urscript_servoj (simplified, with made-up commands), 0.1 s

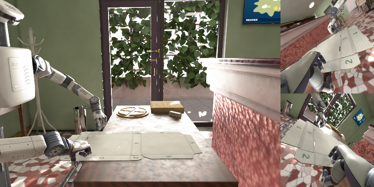R joints 23 53 -57 109 82 -27 -40, 436 -110 825, 13 30 -94, 39 86 33, 29, tips 16 17 107, 16 77 108, 6 44 74, -10 40 66, -21 39 60. L joints 19 67 -52 103 121 -30 -78, 434 236 826, 13 -29 -95, -40 86 -32, 29, tips 16 -17 107, 16 -77 107, 6 -44 74, -10 -40 66, -21 -39 60. Torso joints 749. Base. Camera 718 -921 1282, -1 98 -18, 100 1 -1
right: servoj([0.4006, 0.9257, -0.9894, 1.8948, 1.4247, -0.4763, -0.6975])
right: rq_move(179)
right: set_thumb([0.016, 0.017, 0.107])
right: set_index([0.016, 0.077, 0.108])
right: set_middle([0.006, 0.044, 0.074])
right: set_ring([-0.010, 0.040, 0.066])
right: set_little([-0.021, 0.039, 0.060])
left: servoj([0.3289, 1.1735, -0.9144, 1.7914, 2.1178, -0.5208, -1.3539])
left: rq_move(179)
left: set_thumb([0.016, -0.017, 0.107])
left: set_index([0.016, -0.077, 0.107])
left: set_middle([0.006, -0.044, 0.074])
left: set_ring([-0.010, -0.040, 0.066])
left: set_little([-0.021, -0.039, 0.060])
set_torso([0.749])
set_base([0.000, 0.000, 0.0000])

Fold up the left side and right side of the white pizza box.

right: servoj([0.3077, 0.9033, -0.9396, 1.8263, 1.7430, -0.3937, -1.0815])
right: set_little([-0.021, 0.039, 0.059])
left: servoj([0.1974, 1.1118, -0.8052, 1.7171, 2.3491, -0.5473, -1.6444])
left: set_thumb([0.015, -0.016, 0.107])
left: set_middle([0.006, -0.044, 0.075])
left: set_ring([-0.010, -0.040, 0.065])
left: set_little([-0.021, -0.039, 0.059])
